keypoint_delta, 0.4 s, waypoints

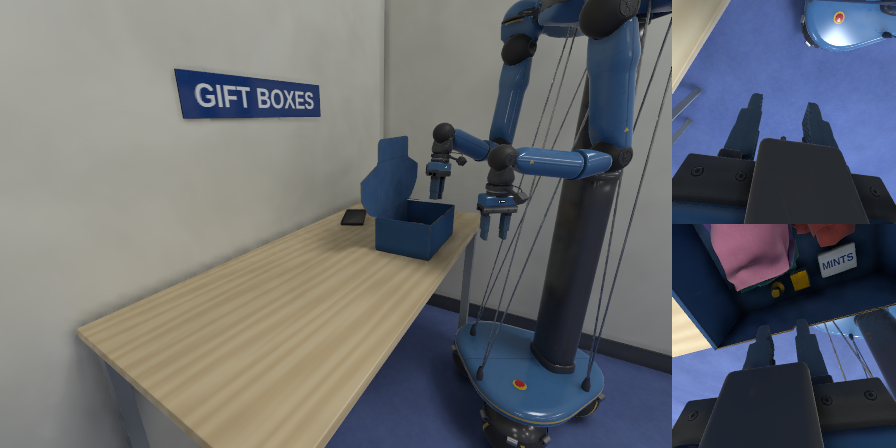R 361 273 1134, -9 99 -10, 69 14 71, 26. L 454 335 870, 0 100 0, 100 0 -1, 44. Base. Camera 471, -1 31 95, 100 4 0

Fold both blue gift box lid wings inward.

R499500500500501499500501499 L499500500500501499500501499 B485584392
